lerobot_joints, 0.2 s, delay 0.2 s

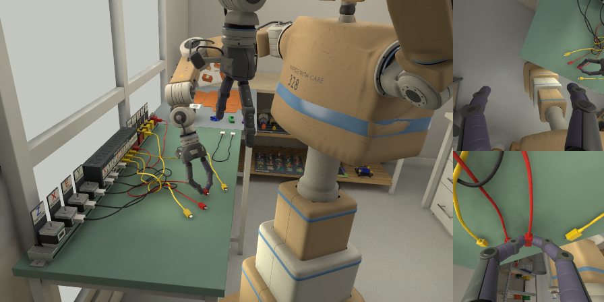R joints 79 33 -111 94 -48 9 -54, 328 -149 31, -18 40 -90, -91 -41 0, 5, tips 0 -11 145, 0 11 146. L joints 140 13 -119 97 -69 45 -100, 377 162 363, 0 0 -100, 0 -100 0, 126, tips 0 75 146, 0 -74 147. Torso joints 555. Base. Camera 622 712 583, -36 -84 -42, -93 37 5
{"right_j1.pos": 78.6, "right_j2.pos": 32.7, "right_j3.pos": -111.2, "right_j4.pos": 94.3, "right_j5.pos": -47.5, "right_j6.pos": 8.7, "right_j7.pos": -53.8, "right_grip.pos": 4, "right_thumb_x.pos": 0.0, "right_thumb_y.pos": -11.1, "right_thumb_z.pos": 144.9, "right_index_x.pos": 0.0, "right_index_y.pos": 11.0, "right_index_z.pos": 145.8, "left_j1.pos": 140.1, "left_j2.pos": 13.3, "left_j3.pos": -119.1, "left_j4.pos": 97.3, "left_j5.pos": -68.6, "left_j6.pos": 45.4, "left_j7.pos": -99.8, "left_grip.pos": 100, "left_thumb_x.pos": 0.0, "left_thumb_y.pos": 74.6, "left_thumb_z.pos": 146.0, "left_index_x.pos": 0.0, "left_index_y.pos": -74.0, "left_index_z.pos": 146.6, "t1.pos": 555.2, "forward.pos": 0.0, "left.pos": 0.0, "turn_left.pos": 0.0}

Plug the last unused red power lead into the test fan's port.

{"right_j1.pos": 82.2, "right_j2.pos": 55.0, "right_j3.pos": -107.4, "right_j4.pos": 112.7, "right_j5.pos": -46.6, "right_j6.pos": -0.4, "right_j7.pos": -31.6, "right_grip.pos": 0, "right_thumb_x.pos": 0.0, "right_thumb_y.pos": 11.6, "right_thumb_z.pos": 133.0, "right_index_x.pos": 0.0, "right_index_y.pos": -23.0, "right_index_z.pos": 124.9, "left_j1.pos": 140.1, "left_j2.pos": 13.3, "left_j3.pos": -119.1, "left_j4.pos": 97.4, "left_j5.pos": -68.5, "left_j6.pos": 45.3, "left_j7.pos": -99.8, "left_grip.pos": 100, "left_thumb_x.pos": 0.0, "left_thumb_y.pos": 74.6, "left_thumb_z.pos": 146.0, "left_index_x.pos": 0.0, "left_index_y.pos": -74.0, "left_index_z.pos": 146.6, "t1.pos": 555.6, "forward.pos": 0.0, "left.pos": 0.0, "turn_left.pos": 0.0}
